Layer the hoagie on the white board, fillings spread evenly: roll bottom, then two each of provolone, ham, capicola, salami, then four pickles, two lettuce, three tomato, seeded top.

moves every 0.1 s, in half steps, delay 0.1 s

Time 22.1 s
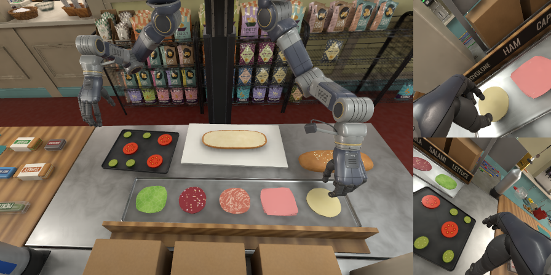C548 R399616388500600500489500401096t515488623i521606624m504606625r487607622l472604602e400610477 L589640322500600500502500600018t515478624i515433625m506456574r490460566l478461560e599611422

L499502502t499496500i500505500
Lt500496500i501505500
L501500503t500496500i501505500
L501498503t500496500i500505500
Lt500495500i500503500
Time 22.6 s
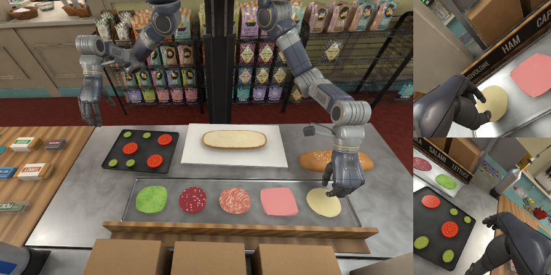C548 R399616388500600500489500401096t515488623i521606624m504606625r487607622l472604602e400610477 L589641322500600500502500600008t515472624i516442626m506456574r490460566l478461560e598612422

L499496502t500495500i500502500
Lt500495500
Lt500495500
L501500503t500495500
Lt500497499i501504499r500500499l501500499
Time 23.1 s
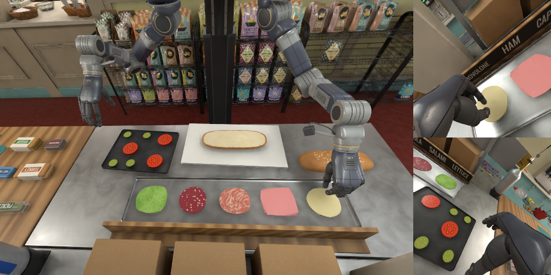C548 R399616388500600500489500401096t515488623i521606624m504606625r487607622l472604602e400610477 L589641322500600500502500600000t515465624i516444626m506456574r490460566l478461560e598612422

Lt498515500i501505498m500500499
Lt498518501
Lt497521500
Lt498516500
Lt498511499
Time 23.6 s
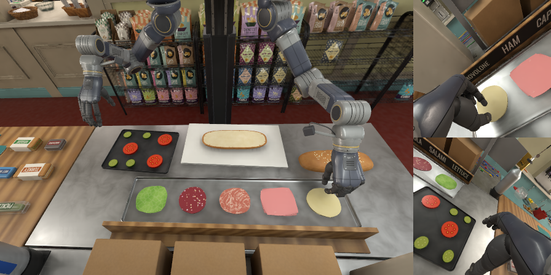C548 R399616388500600500489500401096t515488623i521606624m504606625r487607622l472604602e400610477 L589641322500600500502500600012t513479625i517449624m506456573r490460565l479461559e598612422

hold
hold
hold
hold
hold
L499512502
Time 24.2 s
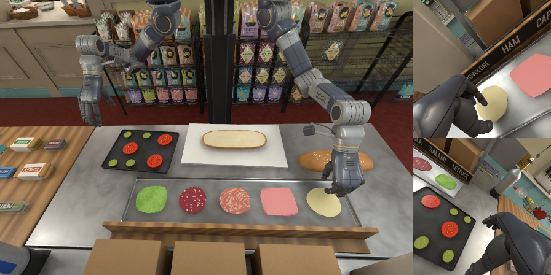C548 R399616388500600500489500401096t515488623i521606624m504606625r487607622l472604602e400610477 L589641322500600500502500600022t511490624i517449624m506456573r490460565l479461559e598612422

L499528502497500501500
L498536503496500500500
L501536503496498500500
L501526503496500500500
L501516503497500501500
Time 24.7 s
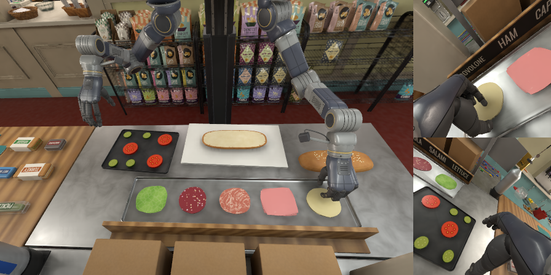C548 R399616388500600500489500401096t515488623i521606624m504606625r487607622l472604602e400610477 L589649322500600497501503600022t511490624i517449624m506456573r490460565l479461559e597615425

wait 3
L502502501
L502504501
hold
hold
L501504503
L501506503
hold
hold
L501506503509500501500t501500501
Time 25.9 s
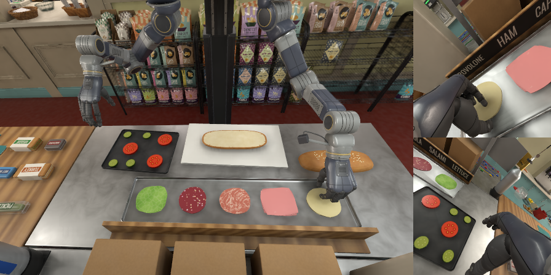C548 R399616388500600500489500401096t515488623i521606624m504606625r487607622l472604602e400610477 L589650322500600496502504600022t511490624i517450623m506456573r490460565l479461559e596616426

L502506501514500499500
L502506501512500500500
hold
hold
Lt501490500
Lt502482500
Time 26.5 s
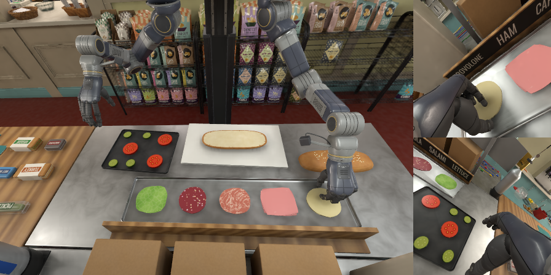C548 R399616388500600500489500401096t515488623i521606624m504606625r487607622l472604602e400610477 L589650321500600503502497600022t512490625i517450623m506456573r490460565l479461559e596613422

hold
hold
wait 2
Lt500498499
hold
hold
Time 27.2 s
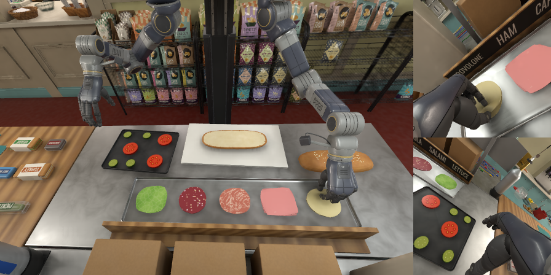C548 R399616388500600500489500401096t515488623i521606624m504606625r487607622l472604602e400610477 L589650321500600503502497600006t514474624i517450623m506456573r490460565l479461559e596613422

L501506503509500501500t501493500i499498502m500500501r500500501
L502506501514500499500
L502506501512500500500t501493500i500499502
Lt501492500i500501501
Lt501491499i500502500
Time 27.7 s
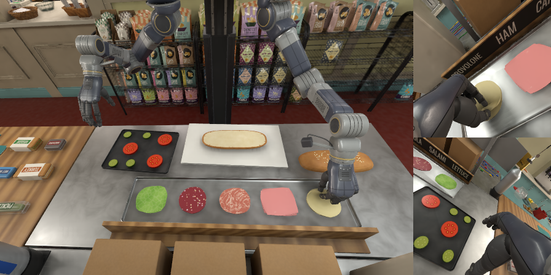C548 R399616388500600500489500401096t515488623i521606624m504606625r487607622l472604602e400610477 L589650321500600509502491600001t514470625i517451625m506456574r490460566l479461559e596610419

Lt500491499i500502499
Lt501493498i500501500
Lt501486497i501506498m500500499r500500499l500500499
Lt502481495i502510496m500500497r500500497l500500497
hold
L501502503m500500497r500500497
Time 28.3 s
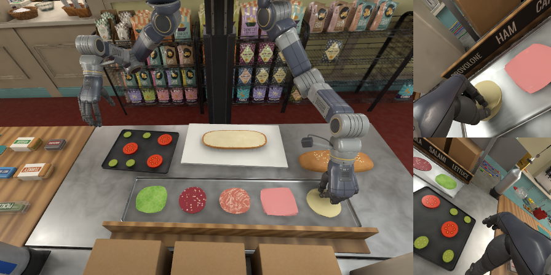C548 R399616388500600500489500401096t515488623i521606624m504606625r487607622l472604602e400610477 L589650321500600509502491600000t515467626i517451625m506456573r490460565l479461558e596610419

L501496503m500500497r500500497l501499498
L501482503m500500497l501499498
L501464503500502500500m500500497r500500497l501499498
L498442503500514500500m500500497r500499497l500500498e516476488
L494430506500526500500m500500497l500500498e520468486
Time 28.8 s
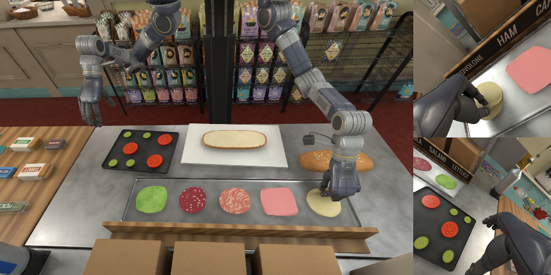C548 R399616388500600500489500401096t515488623i521606624m504606625r487607622l472604602e400610477 L589646322500599510502490599000t515465626i518450625m506456568r490460561l479460555e597609418

L484430512500532500500m500500497r500499497l500500498e515472486
L471436518500532500500m500500497l500499498e510480490
L458444524500532500500m500499498r500499498
L450456531500532500500r500499499
L446470533500532500500m500499499r500498499
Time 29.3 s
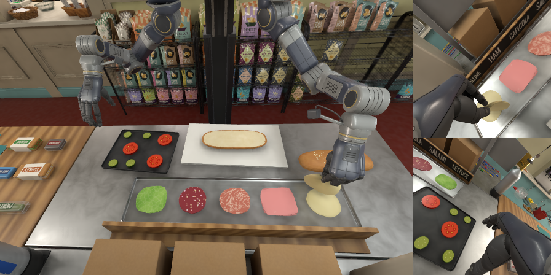C548 R399616388500600500489500401096t515488623i521606624m504606625r487607622l472604602e400610477 L581628326504600509532490594000t515465626i518450625m506456563r490459557l478459551e601603416

L451482532502530501500
L470492520502518501500
Lr499499500
hold
hold
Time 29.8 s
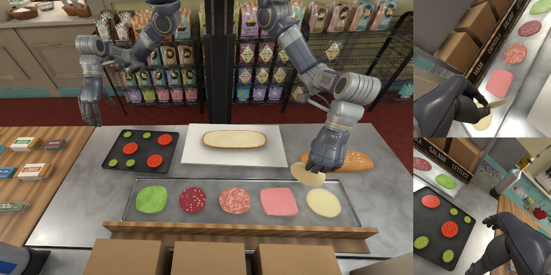C548 R399616388500600500489500401096t515488623i521606624m504606625r487607622l472604602e400610477 L573625331505599509548490587000t515465626i518450625m506455563r490457556l478459551e600604416

hold
hold
hold
hold
L477498517499508502500t501485495
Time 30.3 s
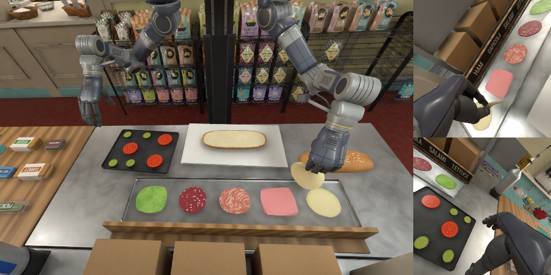C548 R399616388500600500489500401096t515488623i521606624m504606625r487607622l472604602e400610477 L573625331505599509548490587000t515465626i518450625m506455563r490457556l478459551e600604416

L450496531499516502500
L429494542499520502500
L418494550498524503500t501486496
L412496553498526503500i501511496e486518508
L409496554498528503500e485514503
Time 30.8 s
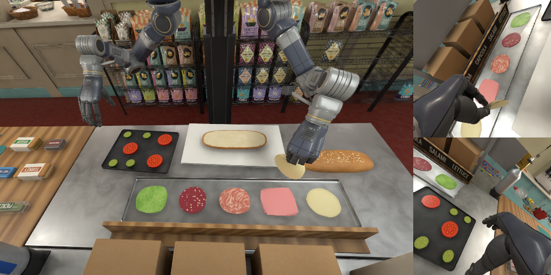C548 R399616388500600500489500401096t515488623i521606624m504606625r487607622l472604602e400610477 L559624339504600507560492579000t515465625i518450625m506455563r490457556l478459551e597608417

L406496554498528503500e479514500
L404498555498526503500e474512497
L406498554498526503500
L406500554498526503500
L406500554499526502500
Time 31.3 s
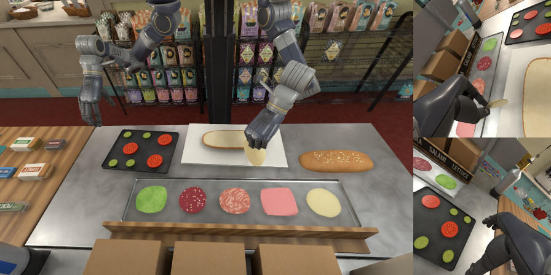C548 R399616388500600500489500401096t515488623i521606624m504606625r487607622l472604602e400610477 L533623353503600504579495561000t515466626i517450625m506455563r490457556l478459551e592612418

L406500554499528502500
L408502555500528504500
L411502557499526506500
L420504555498526503500e472500488
L434506550498526503500e479498488
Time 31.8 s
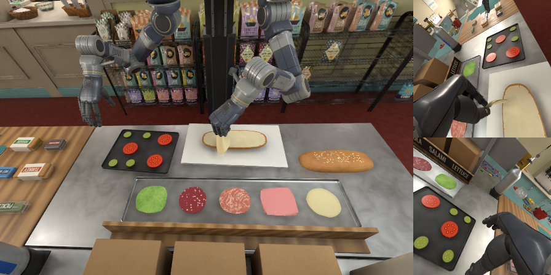C548 R399616388500600500489500401096t515488623i521606624m504606625r487607622l472604602e400610477 L504624370501600502593498537000t515466626i517450625m506455563r490457556l478459551e581614414

L457508542498522503500
L479512536498516503500
L508516526499510502500
L535520516
L544520512
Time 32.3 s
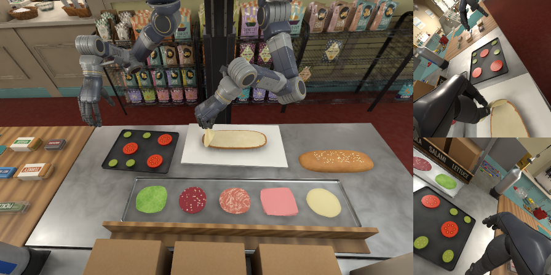C548 R399616388500600500489500401096t515488623i521606624m504606625r487607622l472604602e400610477 L497627378500600500597500522000t515465626i517450625m506455563r490457556l478459551e579616415

L544520512
L540524511
L536532509
L533536507
L528534507
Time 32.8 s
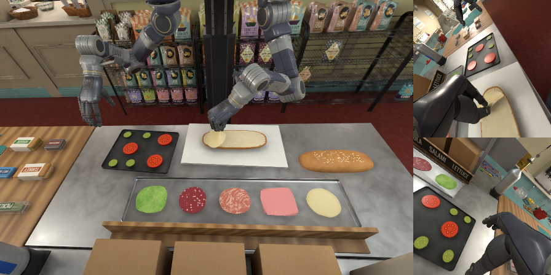C548 R399616388500600500489500401096t515488623i521606624m504606625r487607622l472604602e400610477 L508634381500600500597500522000t515465626i517450625m506455563r490457556l478459551e584622426

L522528506
L518522506
L508514502
L497508501
L491504499
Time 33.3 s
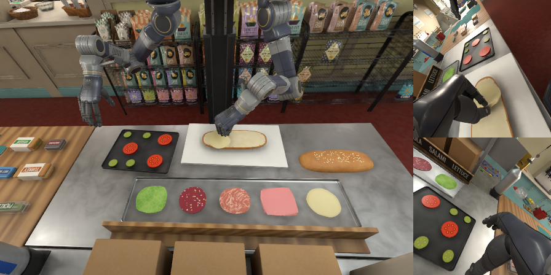C548 R399616388500600500489500401096t515488623i521606624m504606625r487607622l472604602e400610477 L513641382500600500597500522000t515465626i517450625m506455563r490457556l478459551e585626434

L491502499
L496500500
hold
hold
L505500503
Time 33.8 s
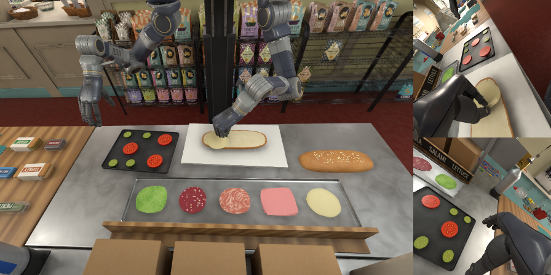C548 R399616388500600500489500401096t515488623i521606624m504606625r487607622l472604602e400610477 L511642381500600500597500522000t515466626i517450625m506455563r490457556l478459551e584626433

L507500504t500492497i501504498m500501503r500501502l500500501
L508500502t500502498i499488501m500501506r500501503l501503503
L510498503t500509499i498482501m500503509r500502508l501503506
L510498503t500511499i498480500m500501508r500502507l501501506
L508500502i499487499m500500503l500500505
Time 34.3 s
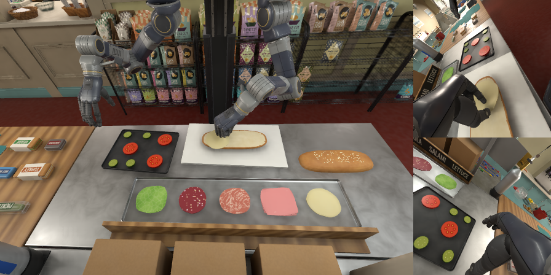C548 R399616388500600500489500401096t515488623i521606624m504606625r487607622l472604602e400610477 L512642382500600500597500522011t515472624i515435626m506458572r490459563l479461557e585627434

L508500502t500504500i500495499m500499502r500501503
L507498504i500500499m500499502
L505498503i500501500
Lt500499500
hold
hold
